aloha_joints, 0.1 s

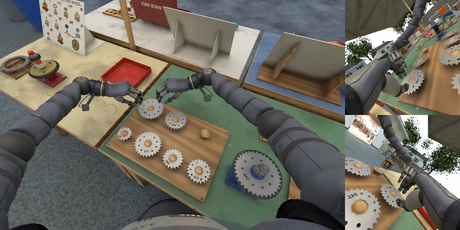R joints 53 20 -58 54 125 -65 -92, 584 1 80, -1 56 -83, -7 83 56, 20, tips 15 29 124, 24 64 125, 6 64 125, -10 40 65, -21 39 59. L joints 52 32 -59 55 134 -71 -98, 581 121 80, 1 -57 -82, 4 82 -57, 20, tips 16 -29 124, 24 -64 126, 6 -64 125, -10 -41 66, -21 -39 60. Torso joints 750. Base. Head -5 55. Camera 122 -4 621, 57 -5 -82, -8 -100 0
[0.909, 0.565, -1.029, 0.961, 2.332, -1.242, -1.707, 0.21, 0.016, -0.029, 0.124, 0.024, -0.064, 0.126, 0.006, -0.064, 0.125, -0.010, -0.041, 0.066, -0.021, -0.039, 0.060, 0.921, 0.342, -1.018, 0.939, 2.185, -1.130, -1.610, 0.21, 0.015, 0.029, 0.124, 0.024, 0.064, 0.125, 0.006, 0.064, 0.125, -0.010, 0.040, 0.065, -0.021, 0.039, 0.059, 0.750, 0.000, 0.000, 0.000, -0.079, 0.960]

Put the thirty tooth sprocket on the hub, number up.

[0.912, 0.558, -1.031, 0.955, 2.329, -1.241, -1.706, 0.21, 0.015, -0.029, 0.124, 0.024, -0.064, 0.126, 0.006, -0.064, 0.125, -0.010, -0.041, 0.066, -0.021, -0.039, 0.060, 0.920, 0.345, -1.015, 0.938, 2.187, -1.133, -1.613, 0.21, 0.015, 0.029, 0.125, 0.024, 0.064, 0.125, 0.006, 0.064, 0.125, -0.010, 0.040, 0.065, -0.021, 0.039, 0.059, 0.750, 0.000, 0.000, 0.012, -0.078, 0.960]
